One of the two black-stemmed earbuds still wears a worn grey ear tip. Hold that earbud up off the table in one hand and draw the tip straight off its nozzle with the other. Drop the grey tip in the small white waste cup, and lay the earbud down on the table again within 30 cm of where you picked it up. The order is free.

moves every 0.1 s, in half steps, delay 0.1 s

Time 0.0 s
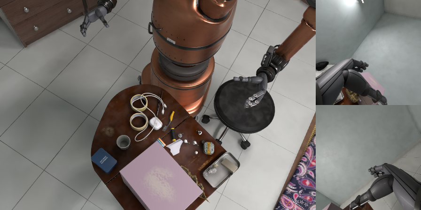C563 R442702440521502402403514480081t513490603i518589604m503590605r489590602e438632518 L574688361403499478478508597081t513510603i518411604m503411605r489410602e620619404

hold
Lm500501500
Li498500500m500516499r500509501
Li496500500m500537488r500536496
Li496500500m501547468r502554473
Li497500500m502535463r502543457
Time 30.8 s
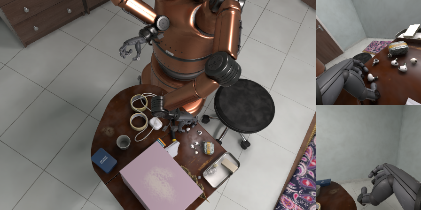C563 R474730422480557420406465499018t513518590i514561591m505536562r491534555e452666475 L541775362520591463412500453023t514485591i514436592m505464561r491466554e558680378

Lr500500501
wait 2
L500494500
L500486500
L502472499
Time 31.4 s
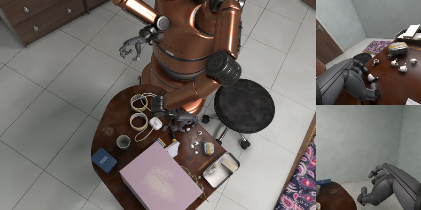C563 R474730422480557420406465499018t513518590i514561591m505536562r491534555e452666475 L541774362520591463412500453023t514485591i514436591m505463562r491466555e559680378

L500462497
L502454493
L503450490
L503454490
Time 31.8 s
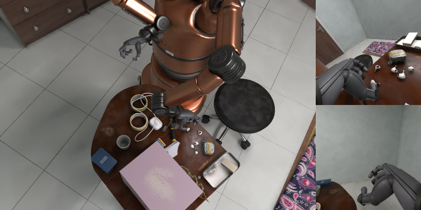C563 R474730422480557420406465499018t513518590i514561591m505536562r491534555e452666475 L541766361520590462412500453023t514485591i514436591m505463562r491466555e560674377

L503464490
L502480493
L500494497
hold
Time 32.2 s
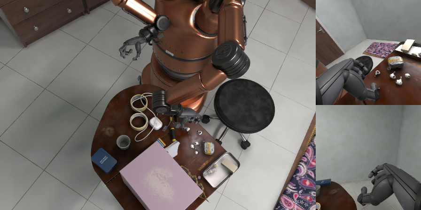C563 R474730422480557420406465499018t513518590i514561591m505536562r491534555e452666475 L541759359520591463412500453023t514485591i514436591m505463562r491466555e562668378

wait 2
Lt500501503i499497505
Lt500507509i498489511
Lt500517512i499481512
Lt500522509i501480507
Li501488502
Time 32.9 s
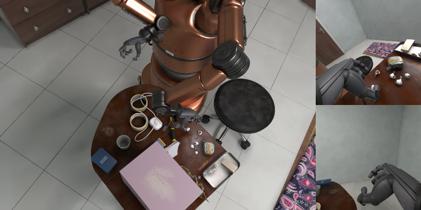C563 R474730422480557420406465499018t513518590i514561591m505536562r491534555e452666475 L541760359520591462412500453037t514493600i512424602m505463562r491466555e562668378

Lt499508500i501495499
Lt499504499
Li500499500
hold
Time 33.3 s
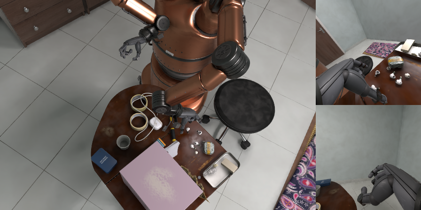C563 R474730422480557420406465499018t513518590i514561591m505536562r491534555e452666475 L541760359520591462412500453059t513509604i513412604m505463562r491466555e562668378

hold
hold
hold
L505488491502508499500t500486501i500509501
L509478480503518498500t500484501i500512501
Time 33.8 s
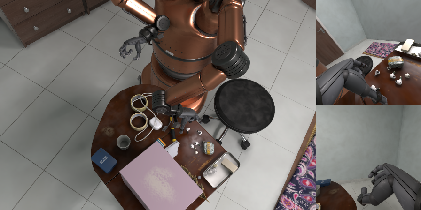C563 R474730422480557420406465499018t513518590i514561591m505536562r491534555e452666475 L541760359520591462412500453061t513511603i513411604m505463562r491466555e562668378

L510474474503526498500t500486501i500515501e517478502
L510474471505532496500t500488500i500513500e517478502
L511478468505534496500t500486500i500513500
L508482468505534496500t500488500i500512500
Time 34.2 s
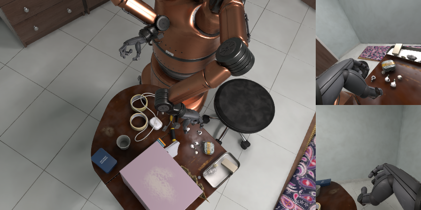C563 R474730422480557420406465499018t513518590i514561591m505536562r491534555e452666475 L543755353515591462405503470036t513494605i513428605m505463562r491466555e564664378

L508486471505536496500t500490500i500512500
L505488471503536495500t500493500i500505500
L505492471503534495500t500498500i500504500
L505494471505534496500i500501500
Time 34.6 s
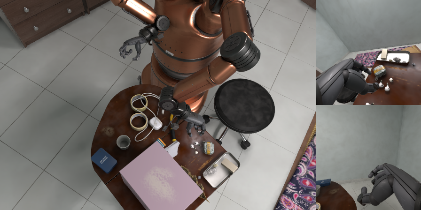C563 R474730422480557420406465499018t513518590i514561591m505536562r491534555e452666475 L545752347507592462400506496015t513480605i513441605m505463562r491466555e567659379

L503496472505534496500t500497499i500505499m500500499r500500499
L503496472505534496500t500499500i499500500m500500501r501500500e520490502
L503498472505534496500t500496499i500504499m500500499r500500499
L503500472505534496500t499500500i500499500m500500501r500500501
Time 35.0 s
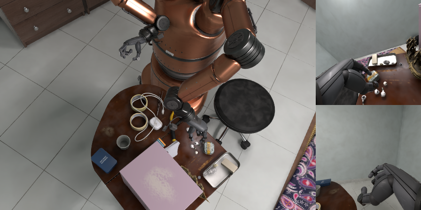C563 R474730422480557420406465499018t513518590i514561591m505536562r491534555e452666475 L545751340500593464403509522012t513478604i513444605m506464562r492466555e570656380

L503500472505534496500
L503502472505536496500i500499501
L505504471505536496500
L505504471503534498500
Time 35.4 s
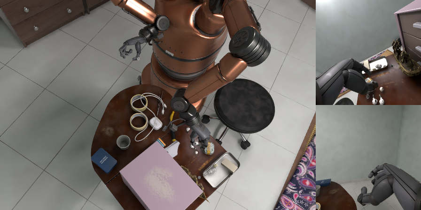C563 R474730422480557420406465499018t513518590i514561591m505536562r491534555e452666475 L545751334494595468413510547012t512478604i513443605m506464562r492466556e573654380

L503506469503534498500
L503508469505534496500
L502510468505534496500e520506499
L503512465505534496500e522510498
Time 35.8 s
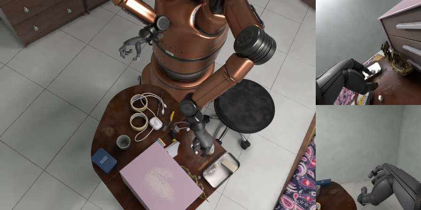C563 R474730422480557420406465499018t513518590i514561591m505536562r491534555e452666475 L546753327488596474428510569012t512478604i513443606m506464562r492466556e576653381

L506518462505534496500
L506520459503534498500
L506526457503524498500
L506530457502512499500
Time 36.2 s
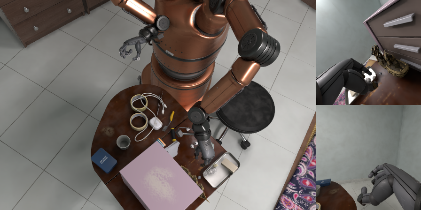C563 R474730422480557420406465499018t513518590i514561591m505536562r491534555e452666475 L547757319485597480449509585012t512478604i513443606m506464562r492466556e580656380

L505528465
L506520475
L503510488
L500502497
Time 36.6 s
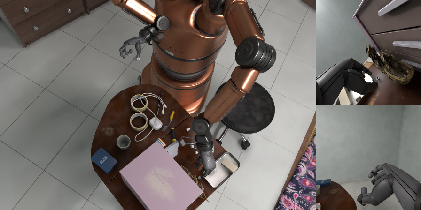C563 R474730422480557420406465499018t513518590i514561591m505536562r491534555e452666475 L548762311484597482453509588012t512478604i513443606m506464562r492466556e579662378

hold
hold
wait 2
L502508493
L504518489
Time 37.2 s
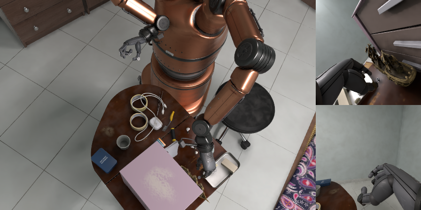C563 R474730422480557420406465499018t513518590i514561591m505536562r491534555e452666475 L548763311484597482453509588012t512478604i513443606m506464562r492466556e579663378

L504524489
L503524490
L502522493
L500522497
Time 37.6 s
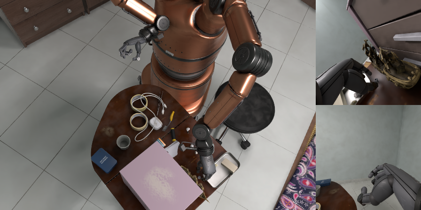C563 R474730422480557420406465499018t513518590i514561591m505536562r491534555e452666475 L549768308484597482453509588012t512478604i513443606m506464562r492466556e578668377

L500516497
L500512500
hold
L500502500
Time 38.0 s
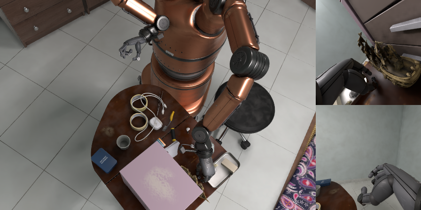C563 R474730422480557420406465499018t513518590i514561591m505536562r491534555e452666475 L549771307484597482453509588012t512478604i513443606m506464562r492466556e578671377

Lt501500500
hold
Lt500495500i500506500
L500504500
Li500506500
Lt500496500i501507500
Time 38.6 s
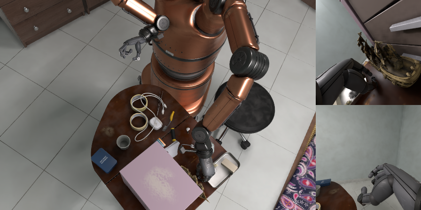C563 R474730422480557420406465499018t513518590i514561591m505536562r491534555e452666475 L549771307484597482453509588008t512476604i513448606m506464562r492466556e578671377

Lt500496500i501506500
Lt500496500i501507499
Lt500499500i500503499
Lt500497499i500504499m500500499r500500499
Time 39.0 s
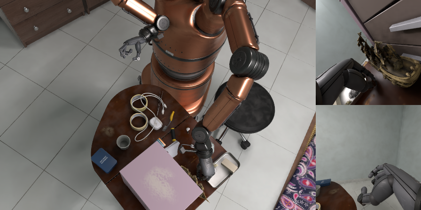C563 R474730422480557420406465499018t513518590i514561591m505536562r491534555e452666475 L549771307484597482453509588002t513473605i514454606m506464562r492466556e578671377

Lm500500498r500500498
Lt500496499
Lm500500498r500500498
Li500503499
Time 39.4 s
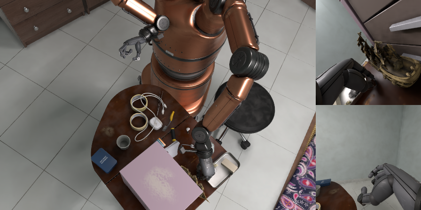C563 R474730422480557420406465499018t513518590i514561591m505536562r491534555e452666475 L549772307484597482453509588000t513472604i514456606m506464561r492466554e578672377

hold
Lm500500499
hold
L501498502
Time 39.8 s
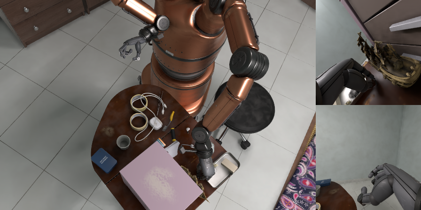C563 R474730422480557420406465499018t513518590i514561591m505536562r491534555e452666475 L549772307484597482453509588000t513472604i514456605m506463559r492466553e578672377

L501494502
L500488500
L498482501e507488502
L500482503e508490501
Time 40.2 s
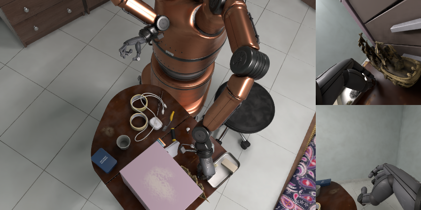C563 R474730422480557420406465499018t513518590i514561591m505536562r491534555e452666475 L549771307484597482453509588000t513472604i514456605m506463559r492466553e578670377

L501486504
hold
hold
hold
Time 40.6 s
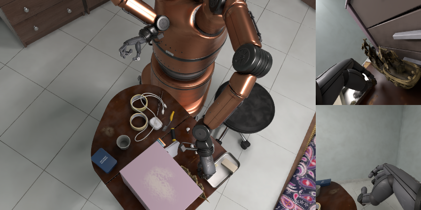C563 R474730422480557420406465499018t513518590i514561591m505536562r491534555e452666475 L549768308484597482453509588000t513472604i514456605m506463559r492466553e579668377

L496492511
L490484526
L479478545
L469474561
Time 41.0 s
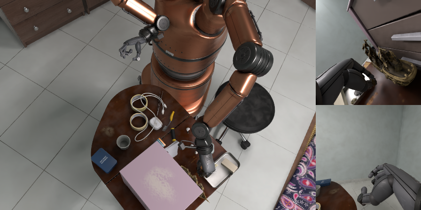C563 R474730422480557420406465499018t513518590i514561591m505536562r491534555e452666475 L548766311484597482453509588000t513472604i514456605m506463559r492466553e579666378

L455472569498500504500
L445472572497500510500t501496499r500500499e495472507
L438476570497502512500e495484504
L433482566497502515500
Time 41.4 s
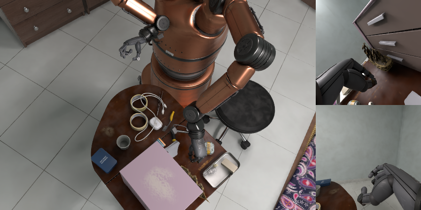C563 R474730422480557420406465499018t513518590i514561591m505536562r491534555e452666475 L538760325481596480453509588000t513471604i514456605m506463559r492466553e578659379

L427484559495500519500
L423486554495500522500
L417488546495502522500
L412490540495502522500e472524494
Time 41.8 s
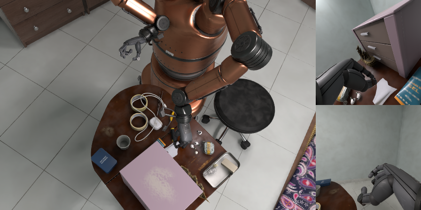C563 R474730422480557420406465499018t513518590i514561591m505536562r491534555e452666475 L523756338468592477452506588000t513471604i514456606m506463559r492466552e574658379

L410494531495500522500
L408496522495500519500
L404496515495502517500
L402500509496502514500
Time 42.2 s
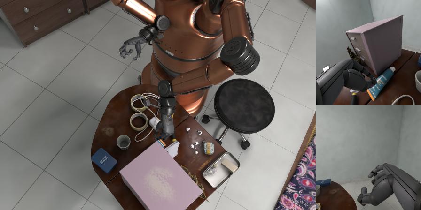C563 R474730422480557420406465499018t513518590i514561591m505536562r491534555e452666475 L502755345454585474452502588000t513471604i514456606m506463559r492466552e566664378

L403504501497500510500
L408508494e433538510
L420512490e445538511
L436514487
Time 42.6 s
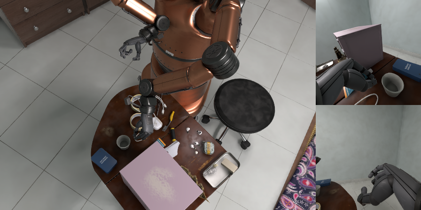C563 R474730422480557420406465499018t513518590i514561591m505536562r491534555e452666475 L481756345448581472452500588000t513471604i514456606m506463559r492466552e552671379

L456514489
L473512491
L486508496
hold
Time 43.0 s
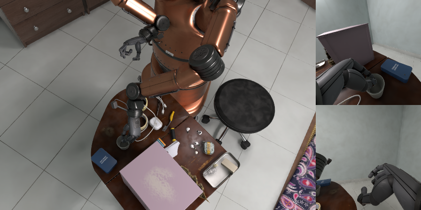C563 R474730422480557420406465499018t513518590i514561591m505536562r491534555e452666475 L470759343448581472453500588000t513471604i514456606m506463559r492466552e544677381

hold
hold
hold
Lt500498500i500502500
Lt500499500i500501500
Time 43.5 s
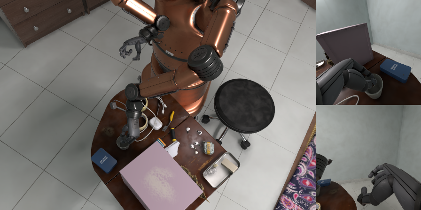C563 R474730422480557420406465499018t513518590i514561591m505536562r491534555e452666475 L470759343448581472453500588000t513471604i514456606m506463559r492466552e544678382

Lt500501500i500499500
Lt500503500i500497500
Lt500505500i499494500
Lt500508500i498483500m500500502r500500502
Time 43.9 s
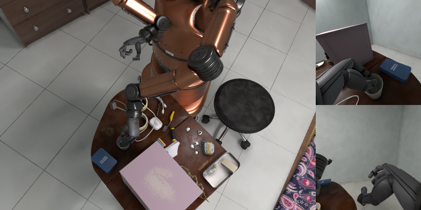C563 R474730422480557420406465499018t513518590i514561591m505536562r491534555e452666475 L470759343448581472453500588000t513473605i514456606m506463559r492466552e544678382

Li498485499
Lt500501500i500493498m500500503r500500502
Lt500498500i500499499r500500502
hold
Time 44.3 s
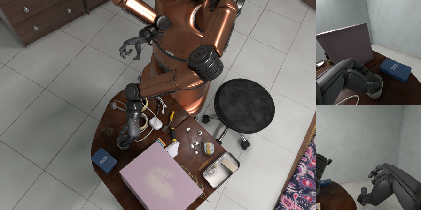C563 R474730422480557420406465499018t513518590i514561591m505536562r491534555e452666475 L470759343448581472453500588014t513479605i512443605m506464561r492466554e544678382

hold
hold
L504486502t500512500i500488500
L507468505t500514500i500486500
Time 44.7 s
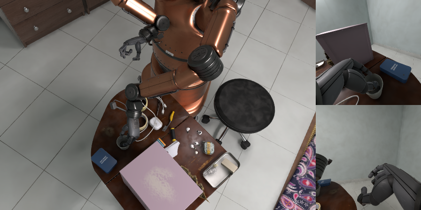C563 R474730422480557420406465499018t513518590i514561591m505536562r491534555e452666475 L470759343448581472453500588011t513477605i513444605m506464562r492466556e544678382

L513450513i500489500
L518440519
L524434527
L529432533e534446498
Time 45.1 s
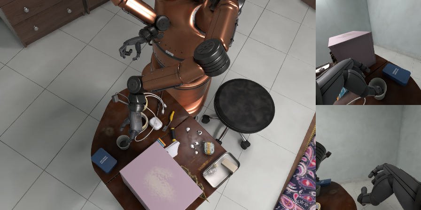C563 R474730422480557420406465499018t513518590i514561591m505536562r491534555e452666475 L473748346448581472453500588031t513491605i512431605m506464562r492466556e547669381

L532436536
L530444535
L527456530
L519468523
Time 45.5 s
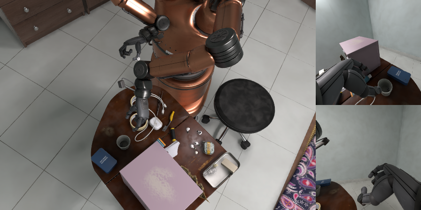C563 R474730422480557420406465499018t513518590i514561591m505536562r491534555e452666475 L480735353448581472453500588031t513491605i512431605m506464562r492466556e554657381

L511484514
L504494505
hold
hold
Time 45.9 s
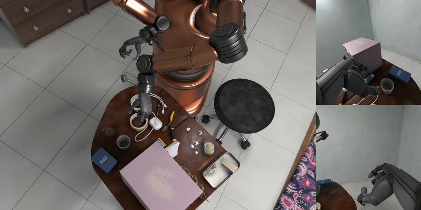C563 R474730422480557420406465499018t513518590i514561591m505536562r491534555e452666475 L482732356448581472453500588031t513491605i512431605m506464562r492466556e556653382

hold
hold
hold
hold
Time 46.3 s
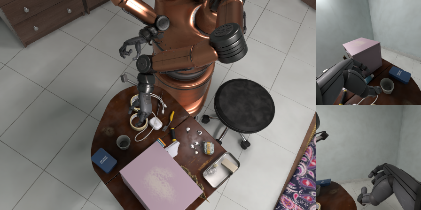C563 R474730422480557420406465499018t513518590i514561591m505536562r491534555e452666475 L482732356448581472453500588031t513491605i512431605m506464562r492466556e556653382

hold
hold
hold
hold
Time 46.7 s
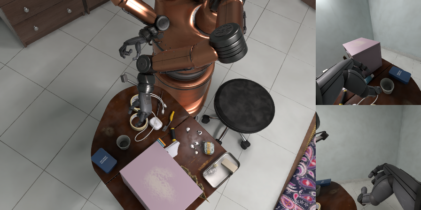C563 R474730422480557420406465499018t513518590i514561591m505536562r491534555e452666475 L482732356448581472453500588031t513491605i512431605m506464562r492466556e556653382

done
